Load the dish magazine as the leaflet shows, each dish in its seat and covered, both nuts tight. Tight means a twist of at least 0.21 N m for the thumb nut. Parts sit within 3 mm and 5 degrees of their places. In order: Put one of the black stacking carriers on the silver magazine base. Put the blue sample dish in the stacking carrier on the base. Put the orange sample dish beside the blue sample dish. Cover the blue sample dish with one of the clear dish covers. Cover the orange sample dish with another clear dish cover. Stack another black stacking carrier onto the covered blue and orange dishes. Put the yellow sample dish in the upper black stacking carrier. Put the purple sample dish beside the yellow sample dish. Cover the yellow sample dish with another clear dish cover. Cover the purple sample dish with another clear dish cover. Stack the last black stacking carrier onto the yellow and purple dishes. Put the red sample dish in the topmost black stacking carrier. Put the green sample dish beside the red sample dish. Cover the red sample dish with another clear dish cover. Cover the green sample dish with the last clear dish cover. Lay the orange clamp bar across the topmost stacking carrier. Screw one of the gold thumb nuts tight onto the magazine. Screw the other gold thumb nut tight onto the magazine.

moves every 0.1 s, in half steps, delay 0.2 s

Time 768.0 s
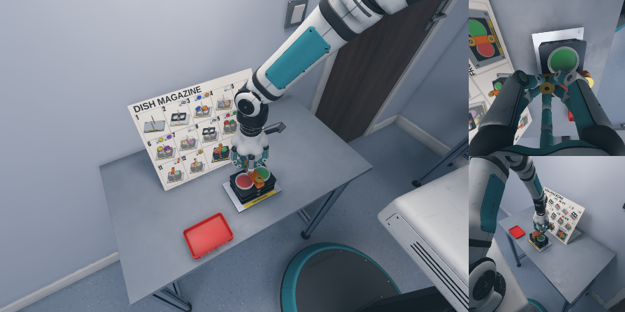C551 R512644356500600500439500421021t500481647i518494646m511516647r489514646l482493646e570502323

R504498498500600502500
R504498498500600502500
R502498498498602500500
R502498498498602500500i486504492m491485491
R502498498500602500500
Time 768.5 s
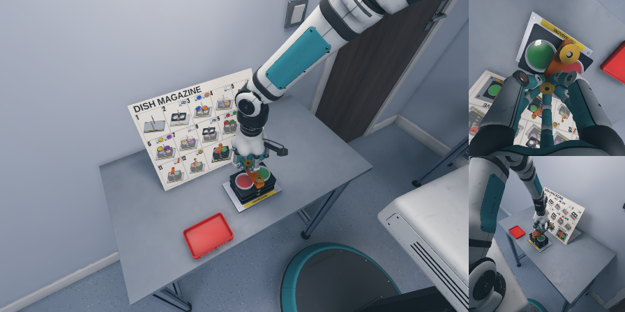C551 R513644356500600500400500505021t500481647i518494646m511516647r489515647l482494646e570502323

R502498498500602500500
R502498498500600500500
R502498498500600500500
R502498498500602502500
R502498498500602502500
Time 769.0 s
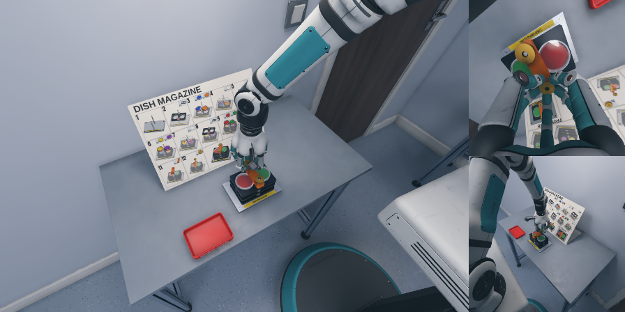C551 R513644356500600500447500585021t500481647i518494646m512516647r490515647l482494646e570502324

R502498498500602500500
R502498498500600500500
R502498498500600500500
R502498498500602500500
R502498498500602502500r508487491
